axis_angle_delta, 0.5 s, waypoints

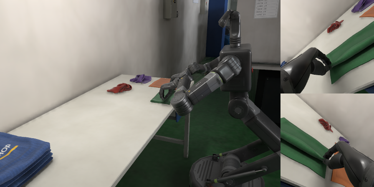R 448 -126 841, 26 0 -97, 97 0 26, 0, tips 16 39 125, 22 54 127, 8 52 126, -13 47 121, -28 49 110. L 446 104 841, 25 0 -97, -97 0 -25, 0, tips 16 -40 124, 22 -54 126, 8 -54 127, -12 -47 122, -27 -49 109. Base. Camera -24 1541 1405, 39 -86 -33, -91 -40 -3

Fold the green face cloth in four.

right position: -1.4 0.0 -1.5; rotation: 0.01 1.00 -0.01 2.8; thumb: 0.5 4.1 -2.4; index: -0.4 -2.8 -1.4; middle: -0.4 -1.3 -0.7; ring: 0.0 0.0 0.0; little: 0.0 0.0 0.0
left position: -1.4 0.0 -1.4; rotation: 0.09 1.00 0.01 2.7; gripper: 0.0; thumb: 0.4 -4.1 -2.5; index: -0.4 2.4 -1.2; middle: -0.3 1.6 -0.8; ring: 0.0 0.0 0.0; little: 0.0 0.0 0.0
base: 0.0 0.0 0.0
